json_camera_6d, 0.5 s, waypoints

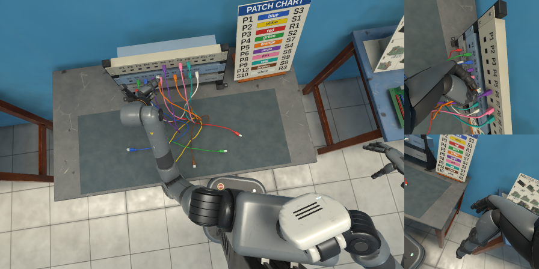R 681 109 968, -30 24 92, -6 -97 23, 96, tips 17 -13 122, 29 106 123, 6 107 125, -18 107 121. L -184 -208 960, 58 -70 41, 55 -3 -84, 4, tips 19 -36 123, 24 -56 124, 6 -57 125, -14 -43 56. Base. Camera 1196, 0 -21 -98
{"right": {"position": [0.681, 0.109, 0.968], "rotation": [-0.953, -0.014, -0.302, -0.059, -0.971, 0.231], "gripper": 0.096, "thumb": [0.017, -0.013, 0.122], "index": [0.029, 0.106, 0.123], "middle": [0.006, 0.107, 0.125], "ring": [-0.018, 0.107, 0.121]}, "left": {"position": [-0.184, -0.208, 0.960], "rotation": [-0.602, -0.709, -0.367, 0.549, -0.032, -0.836], "gripper": 0.004, "thumb": [0.019, -0.036, 0.123], "index": [0.024, -0.056, 0.124], "middle": [0.006, -0.057, 0.125], "ring": [-0.014, -0.043, 0.056]}, "base": [0.000, 0.000, 0.000]}

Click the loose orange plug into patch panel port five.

{"right": {"position": [0.681, 0.109, 0.968], "rotation": [-0.953, -0.014, -0.302, -0.059, -0.971, 0.232], "gripper": 0.096, "thumb": [0.017, -0.013, 0.122], "index": [0.029, 0.106, 0.124], "middle": [0.006, 0.107, 0.125], "ring": [-0.018, 0.107, 0.121]}, "left": {"position": [-0.189, -0.232, 0.976], "rotation": [-0.626, -0.691, -0.363, 0.541, -0.050, -0.839], "gripper": 0.000, "thumb": [0.019, -0.045, 0.120], "index": [0.024, -0.051, 0.122], "middle": [0.006, -0.050, 0.122], "ring": [-0.013, -0.043, 0.056]}, "base": [0.000, 0.000, -0.001]}
